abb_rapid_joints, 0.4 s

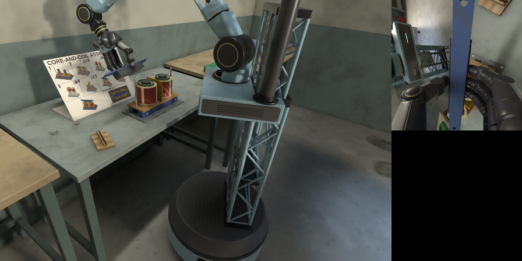R joints 27 38 22 102 -5 85 15, 542 -67 1037, -65 19 -74, 71 -20 -68, 34, tips 0 -28 175, 30 30 178, 0 30 179, -30 30 179. Torso joints 533. Base. Camera 137 994 1394, 4 -85 -53, -99 -10 8
MoveAbsJ [26.5,37.7,21.8,101.6,-4.7,84.9,14.5], vmax, fine, tool0;
g_MoveTo 34.2;
Set_thumb [0.0,-27.6,175.0];
Set_index [30.3,30.1,178.4];
Set_middle [0.0,29.9,178.7];
Set_ring [-30.3,29.8,178.8];
Set_torso [532.6];
Set_base [0.0,0.0,0.0];

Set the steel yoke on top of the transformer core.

MoveAbsJ [32.2,33.6,19.3,106.2,-4.7,84.4,11.1], vmax, fine, tool0;
g_MoveTo 19.3;
Set_thumb [0.0,-9.5,167.9];
Set_index [30.3,15.4,174.1];
Set_middle [0.0,14.4,174.1];
Set_ring [-30.3,14.9,174.3];
